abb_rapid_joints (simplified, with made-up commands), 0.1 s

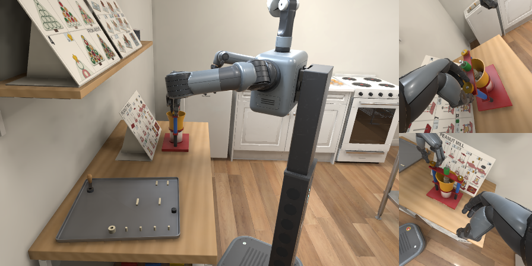R joints 24 72 -20 116 88 -73 13, 514 -256 273, -32 13 -94, 83 51 -21, 40, tips 17 18 124, 26 75 125, 6 75 124, -15 75 121. L joints 65 62 -77 117 57 -45 36, 560 56 230, 0 1 -100, -72 69 1, 28, tips 17 -23 123, 25 -69 125, 6 -65 124, -14 -43 56. Torso joints 840. Base. Camera -257 1271 739, 44 -81 -40, -87 -49 3
T_ROB_R: MoveAbsJ [23.9,72.4,-19.8,115.9,88.4,-72.9,12.9], v10, fine, tool0;
T_ROB_R: g_MoveTo 40.0;
T_ROB_R: Set_thumb [16.5,18.5,123.8];
T_ROB_R: Set_index [26.1,75.0,124.5];
T_ROB_R: Set_middle [5.6,74.8,124.5];
T_ROB_R: Set_ring [-15.1,75.2,121.2];
T_ROB_L: MoveAbsJ [65.4,62.1,-77.4,116.9,57.3,-45.4,35.6], v10, fine, tool0;
T_ROB_L: g_MoveTo 27.7;
T_ROB_L: Set_thumb [16.8,-22.5,123.2];
T_ROB_L: Set_index [25.5,-68.6,124.9];
T_ROB_L: Set_middle [5.6,-64.9,124.2];
T_ROB_L: Set_ring [-13.6,-42.9,55.9];
Set_torso [840.2];
Set_base [0.0,0.0,0.0];

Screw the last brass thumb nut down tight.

T_ROB_R: MoveAbsJ [23.8,72.3,-19.8,115.7,88.5,-72.8,12.7], v10, fine, tool0;
T_ROB_R: g_MoveTo 39.9;
T_ROB_R: Set_thumb [16.6,18.2,123.9];
T_ROB_R: Set_index [26.0,75.5,124.7];
T_ROB_R: Set_middle [5.6,74.5,124.2];
T_ROB_R: Set_ring [-15.5,75.5,121.2];
T_ROB_L: MoveAbsJ [61.5,57.8,-75.5,119.2,39.5,-61.0,65.9], v200, fine, tool0;
T_ROB_L: g_MoveTo 29.4;
T_ROB_L: Set_thumb [16.8,-23.5,123.3];
T_ROB_L: Set_index [25.5,-69.6,124.9];
T_ROB_L: Set_middle [5.6,-69.3,124.2];
T_ROB_L: Set_ring [-13.6,-39.9,61.9];
